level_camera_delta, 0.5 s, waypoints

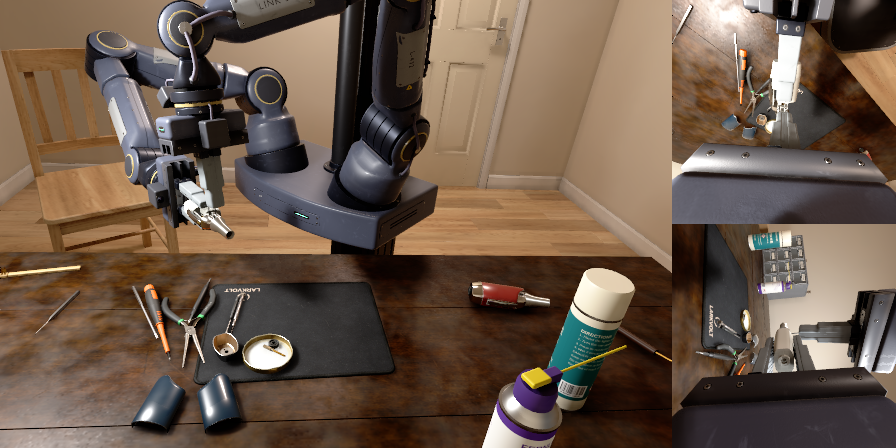R -182 327 627, 64 0 -77, 0 -100 0, 26. L -157 289 601, 14 98 -16, 77 0 64, 0. Camera 454, 3 47 88, 100 -6 0

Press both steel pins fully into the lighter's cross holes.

R500499500500500500475 L500514500500500500504
